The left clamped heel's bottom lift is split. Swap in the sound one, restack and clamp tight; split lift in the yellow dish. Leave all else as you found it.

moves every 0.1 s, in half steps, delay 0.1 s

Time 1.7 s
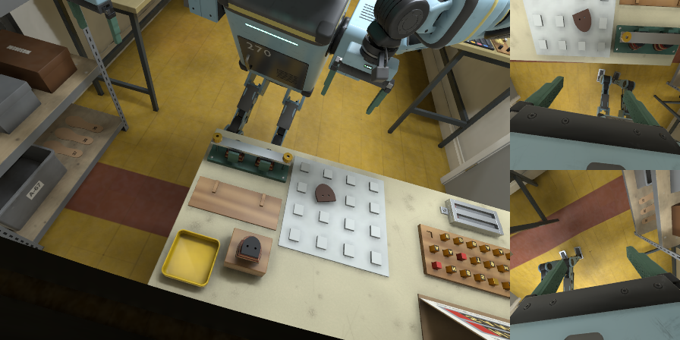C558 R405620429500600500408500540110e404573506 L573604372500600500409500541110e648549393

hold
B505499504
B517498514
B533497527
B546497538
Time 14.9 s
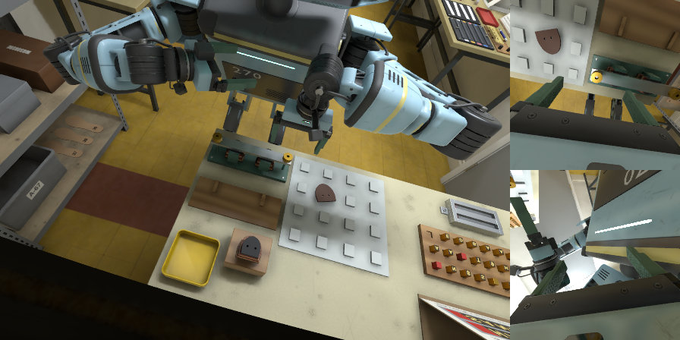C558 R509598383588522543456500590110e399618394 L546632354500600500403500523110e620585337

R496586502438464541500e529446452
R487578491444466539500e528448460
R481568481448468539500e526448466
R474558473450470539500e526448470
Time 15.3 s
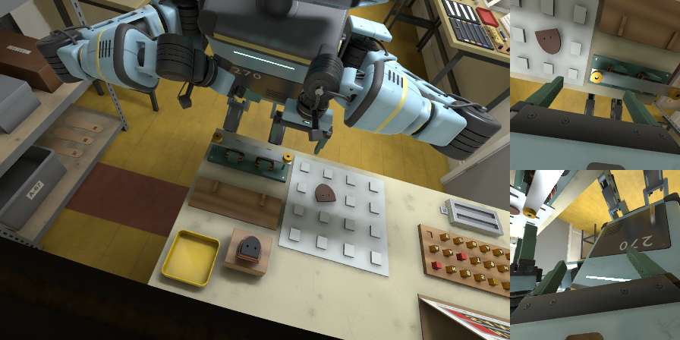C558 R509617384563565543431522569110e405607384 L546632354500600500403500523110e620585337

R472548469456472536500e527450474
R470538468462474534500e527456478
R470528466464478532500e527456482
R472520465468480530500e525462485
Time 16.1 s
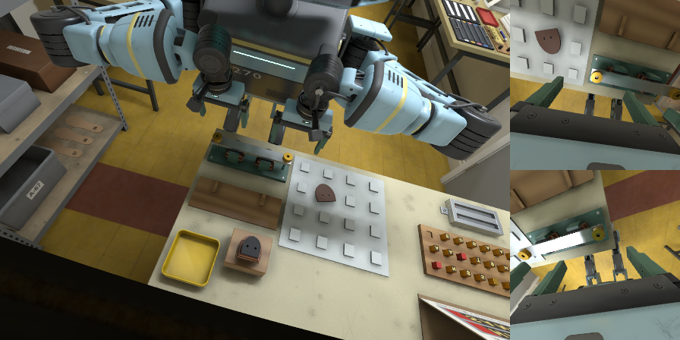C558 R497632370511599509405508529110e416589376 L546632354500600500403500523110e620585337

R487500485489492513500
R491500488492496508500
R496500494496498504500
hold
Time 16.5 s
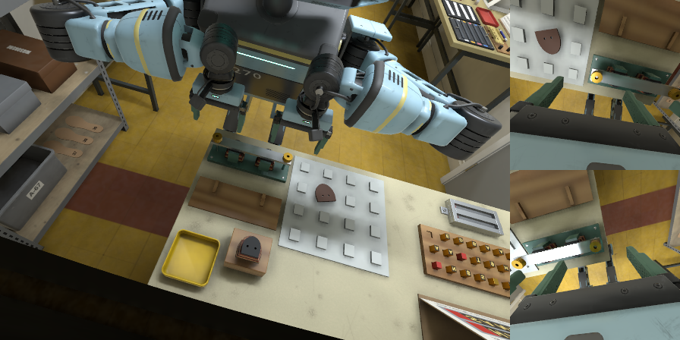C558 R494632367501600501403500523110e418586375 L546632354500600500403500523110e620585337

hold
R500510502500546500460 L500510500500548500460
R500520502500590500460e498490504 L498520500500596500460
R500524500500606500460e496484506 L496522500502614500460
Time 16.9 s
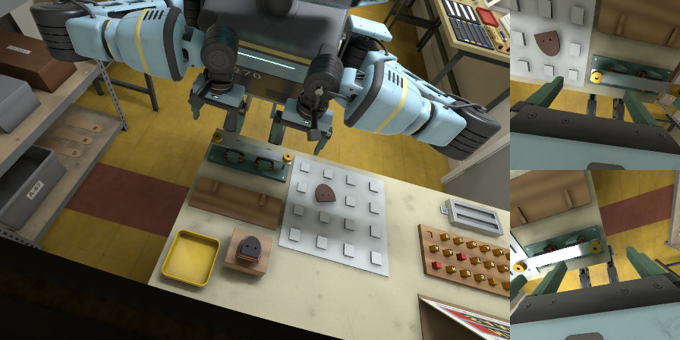C558 R494633367500600500406500535103e418585375 L546632354500600500407500536107e620586337

R500522502498606500460 L496520502502614500460
R500520502498606500471 L498522502502616500466
R502520502500606500500 L498522500502616500500
R502520500500606500500e502490502 L498520500502614500500e498522498
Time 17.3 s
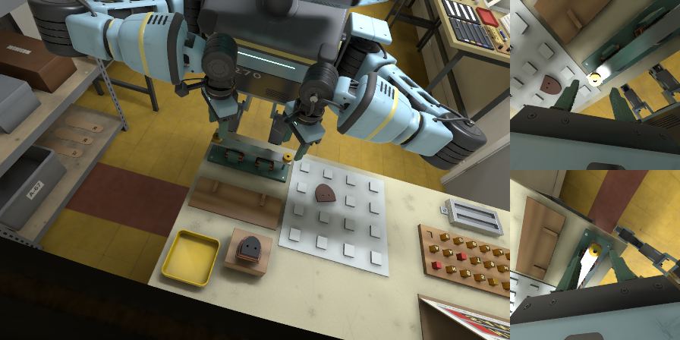C558 R494637367500600499460500592046e418583375 L545637355500600500467500594050e619593335

R500520500500608500500e502486504 L500518500502616500500e500516500
R500518502500608500500e502490502 L500518502502616500500
R500518502500608500500e500490502 L500518500500616500500
R500516500500606500500e502488502 L500516500500614500500
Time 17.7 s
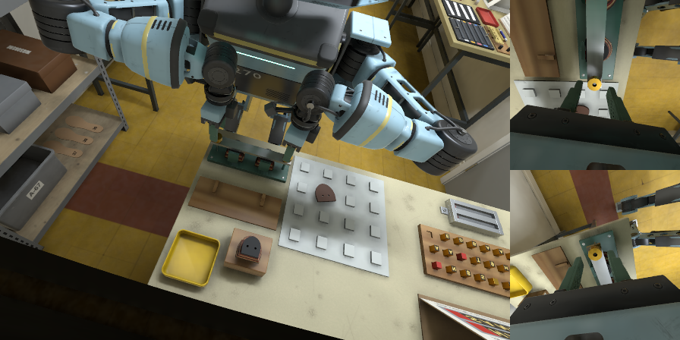C558 R494642367500600500539500592045e418581376 L545642355500600501551499586044e619598335

R500514500500606500500 L500514500502614500500
R500514500500606500500 L500512500502614500500
R500512500500606500500 L500512500502616500500
R500510500500606502500e506486502 L500510500502616500500e500510502
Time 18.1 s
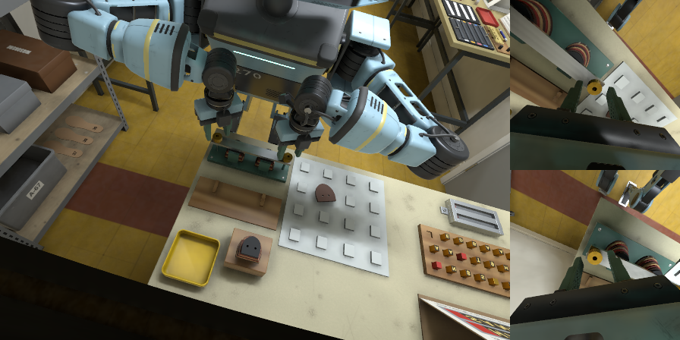C558 R494645367500600500594500535045e419579376 L545645355500600500599500517044e618603335

R500508500498608502500e504478502 L500510500502616500500e500506500
R500506500498608500500e504482504 L500508500502614500500
R500506500500606500500 L500506500502614500500
R500504498500606500500 L500502500502614500500
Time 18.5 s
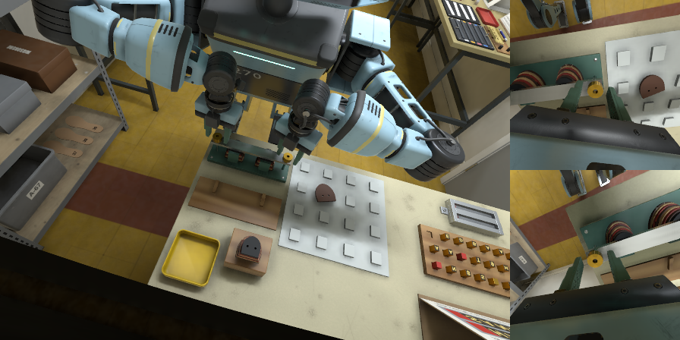C558 R494647367500600500590500457045e420576376 L545647355500600501577500436044e618605334

R500502498500600500471e504482504 L500502500502608500471
R500500500500562500500 L500502500500568500500
R500500500500522500500
hold
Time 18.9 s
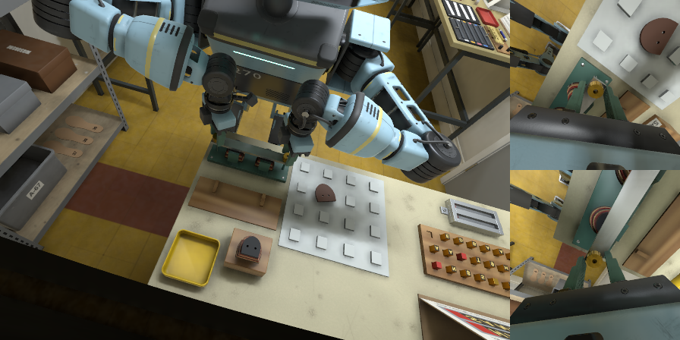C558 R494648367500600500544500410028e421573377 L545647355500600500515500401028e618607334

hold
hold
R500500500500450500500 L500500502500450500500e508470500
R500500500500400500500 L500500502498400500500
R500500500500382500500 L500500502498382500500e504480500
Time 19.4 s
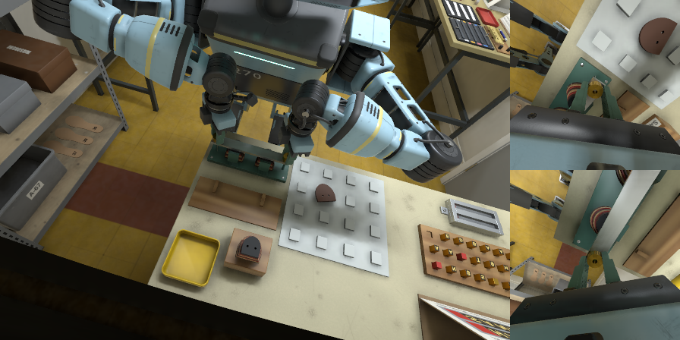C558 R494648367500600500555500417026e420574377 L545647354500600500527500404026e618604334

R500500500502382500500 L500500502498380500500
R500500500502382500500e496516496 L500500502496378500500
R500500500500380500500 L500500502496380500500
R500500500500380500500 L500500502498380500500
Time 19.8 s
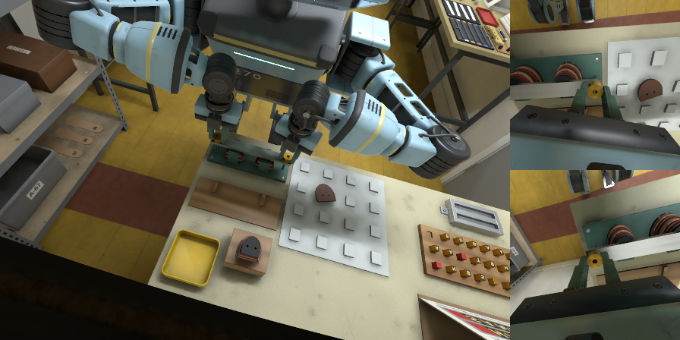C558 R494648367500600500600500490026e419578376 L545647354500600500592500461025e619602335

R500500500500382500500e494514498 L500500502498382500500e498492500
R500500500500382500500 L500500502498382500500
R500502500500382500500 L500500502498382500500e500488500
R500502500502382500500 L500500502500382500500
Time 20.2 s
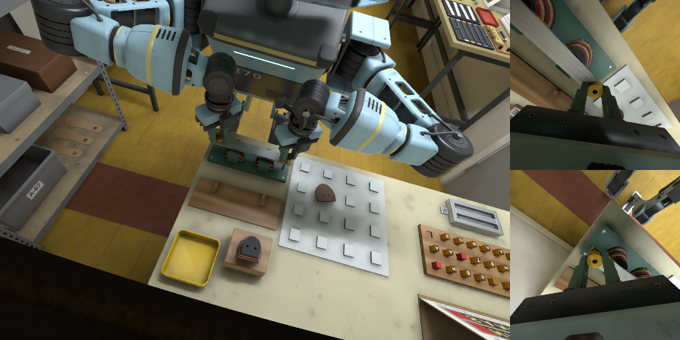C558 R494647367500600500570500572026e419582375 L545647354500600500588500547025e619600335

R498502500502380500500e496516498 L500500502498380500500
R498502500502380500500 L500500502498380500500
R498502500502382500500e494510500 L500500502498382500500
R498502500502382500500 L500500502498382500500e502492500
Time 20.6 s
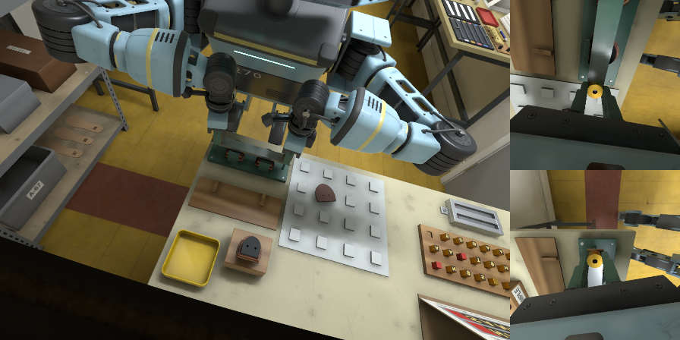C558 R495647367500600500487500599026e418585374 L545647354500600500518500598025e619598335

R500502500502382500500 L500500502498382500500
R500502500500380500500 L500500502498382500500
R500502500502380500500 L500500502496380500500e502490500
R500502500502382500500 L500500502496382498500
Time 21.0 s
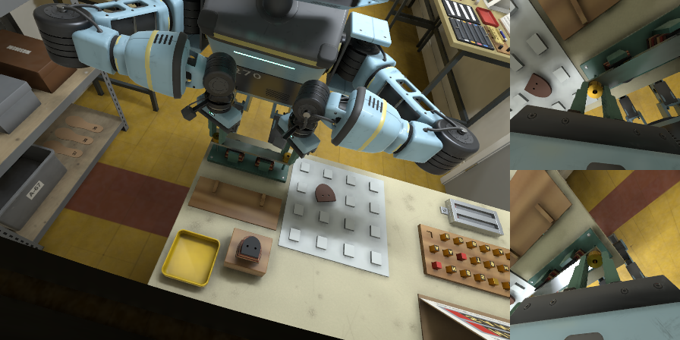C558 R494647367500600500415500552025e418588374 L545647354500600501435499576025e620597335

R500502500500382500500e500510498 L500500502498382498500
R500502500500382500500 L500498502498382498500e496484500
R500502500502382500500 L500498502498382498500
R500502500502380500500 L500498502498380500500
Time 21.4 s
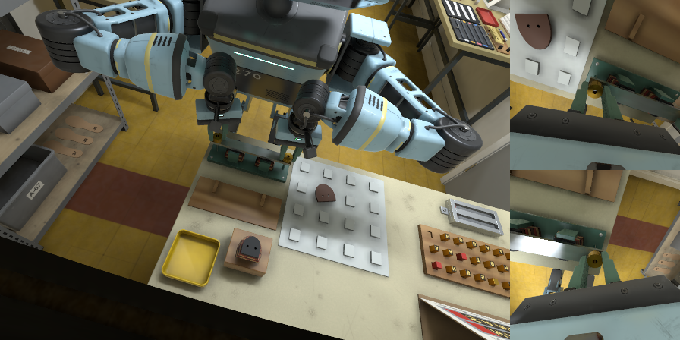C558 R494647367500600500405500467025e418590374 L545647354500600500400500497025e620595335

R500502500500388500510 L500498502498388500510e498490500
R500502502500432498500 L500500502500432500500
R500500502 L500498502500476500500
R500498500500496500500 L500498500500496500500
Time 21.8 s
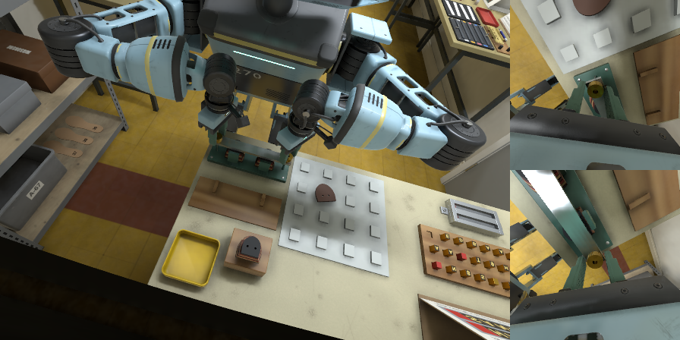C558 R494648367500600500452500412035e418593374 L545647355500600500428500431035e620593335

R500500500500508500500 L500500500500508500500
R500500500500550500500e498490502 L500502498500550500500
R500500500500594500500 L500500500502594500500
R500500500500614502500 L500500500502614500500
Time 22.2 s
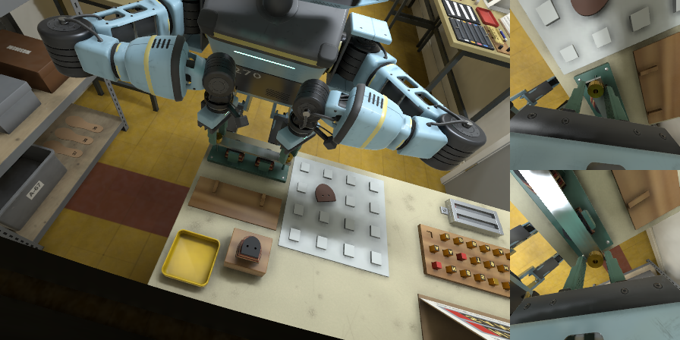C558 R494647367500600500440500420035e417593374 L545647355500600500419500441035e620593335

R500502500500618500500e504490500 L500500500502618500500
R500500498500618500500 L500500500502618500500e502510498
R500498500500618500500 L500500500502618500500
R500498500500618500500e502484502 L500498500502618500500
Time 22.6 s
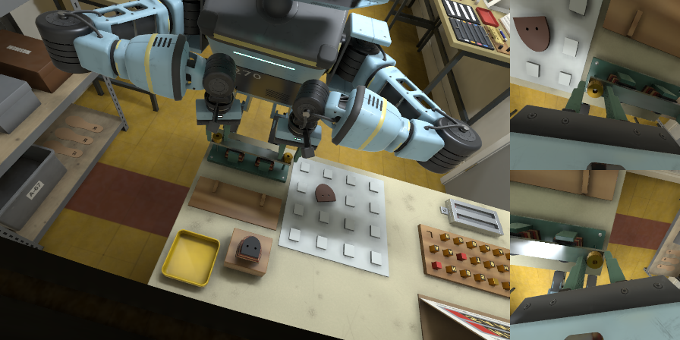C558 R494648367500600500400500494035e418590374 L545647355500600500403500524035e619596335

R500500500500618500500 L500500500502618498500
R500500500500618500500e502484502 L500500500502618500500e496502500
R500500500500618500500 L500502500502618500500
R500500500500618502500 L500500500502618500500
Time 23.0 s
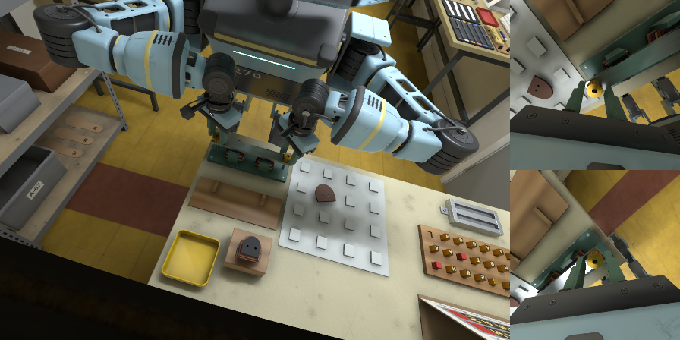C558 R494648367500600500433500574035e418587374 L545647355500600500458500591035e619597335

R500500500500620502500e500482502 L500500500502620500500
R500500500498618500500 L500500500502618500500
R500500500498618500500 L500500500502620500500e498504500
R500500500500618500500 L500500500502618500500
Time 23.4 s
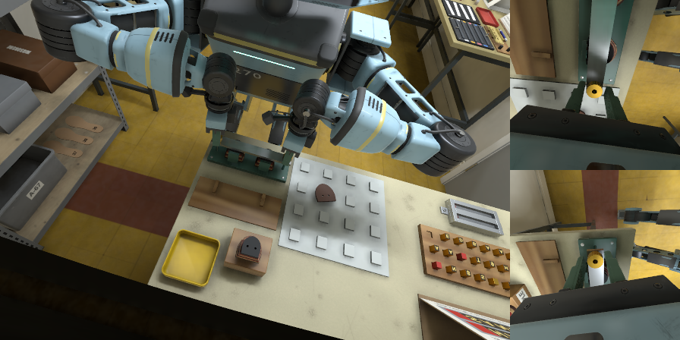C558 R494647367500600500515500599035e418584375 L545647355500600500544500590035e619599335

R500500500500618500500e502480504 L500500500502618500500
R500500500500618500500 L500500500502618500500
R500498500500618500500 L500500500502618500500e498502500
R500498500500620500500 L500500500502620500500
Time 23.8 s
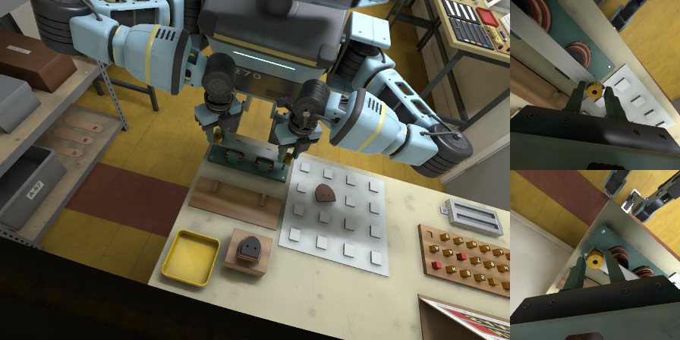C558 R494648367500600500586500550035e419581375 L545647355500600500598500522035e619601335

R500500500500618502500e506480502 L500500500502618500500
R500502500500618502500 L500500500502618500500
R500500500500618500500 L500500500502618500500
R500500500500620500500e502478506 L500500500502618500500e498504500
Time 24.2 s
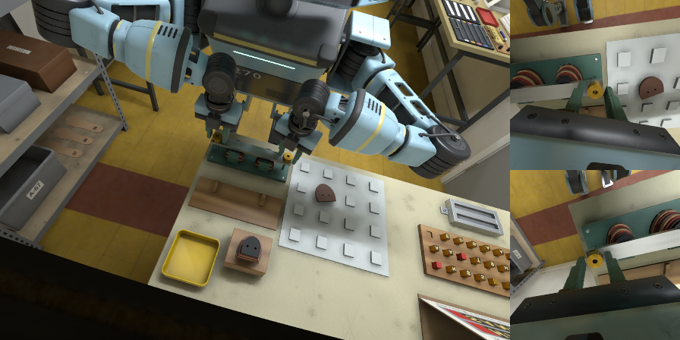C558 R494647367500600500593500464035e420577376 L545647355500600500578500438035e619602335

R500498500498610500481 L500500500502610500481
R500500500500568500500 L500500500500570500500
R500500500500524500500 L500500500500524500500
hold
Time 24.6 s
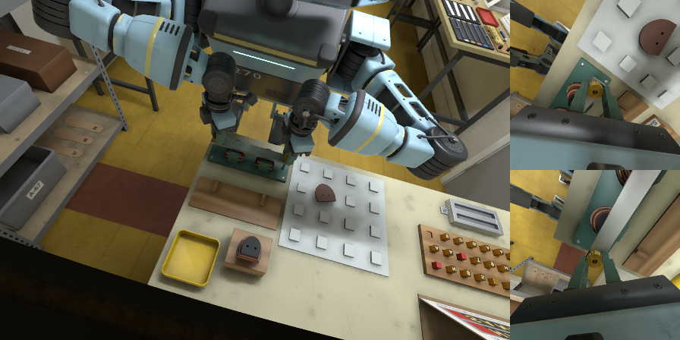C558 R494647367500600500545500411026e420573377 L545647354500600500516500401026e619603335

R500500500500492500500 L498500502500492500500
R500500500500450500500 L498500502500450500500
R500500500500406500500 L498500502498404500500e500490500
R500500500500386500500 L498500502498384500500
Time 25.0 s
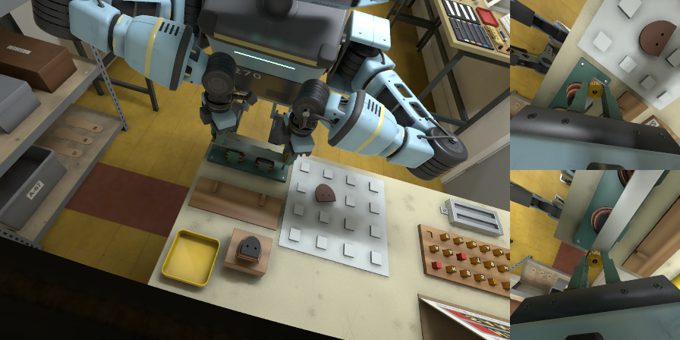C558 R494647367500600500557500418026e420574377 L545647354501600500528500404026e619603335

R500500500502382500500 L498500502496380500500
R500500500502382500500e496514496 L500500502496378500500e500492498
R500500500500382500500 L500500502496380500500
R500500500500382500500 L500500502498380500500
